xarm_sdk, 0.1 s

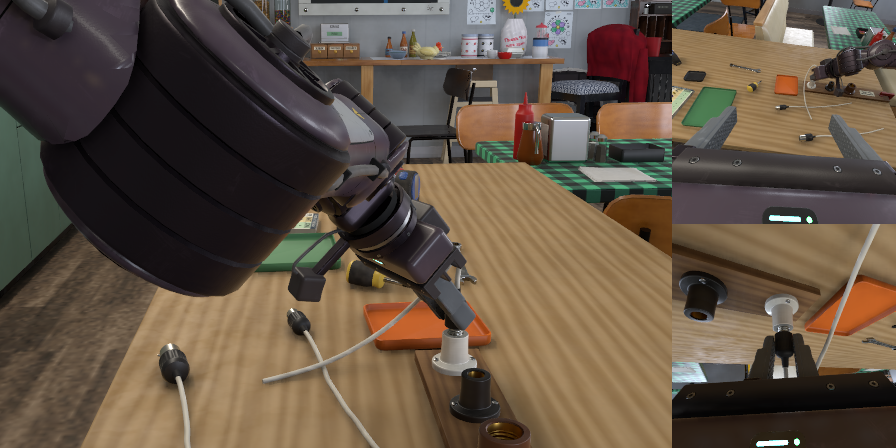R 630 -312 74, 59 -26 -76, 41 91 0, 21. L 456 97 335, 59 -66 -47, -74 -67 0, 110. Camera -12 -623 357, 79 55 -27, 57 -82 -1
right.set_servo_cartesian([630.2, -311.7, 73.9, 179.9, 40.2, 155.8])
right.set_gripper_position(162)
left.set_servo_cartesian([456.0, 96.6, 335.2, -179.6, -62.2, -48.4])
left.set_gripper_position(850)

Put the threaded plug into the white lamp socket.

right.set_servo_cartesian([628.5, -310.2, 72.1, 179.7, 39.8, 155.9])
right.set_gripper_position(293)
left.set_servo_cartesian([456.1, 96.7, 335.1, -179.5, -62.2, -48.5])
